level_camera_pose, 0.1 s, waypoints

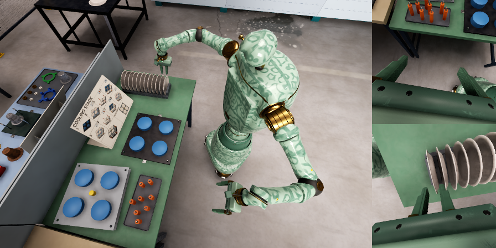R -176 932 955, -3 100 -9, -98 -1 19, 24. L 129 883 100, -64 77 8, 26 11 96, 110. Base. Camera 1127, -2 87 49, 100 2 0
R456733489497600491402499519024 L532721275436577508526511596110 B500500500

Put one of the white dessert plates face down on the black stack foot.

R456734489498600491402499520024 L532722275436577508525510596110
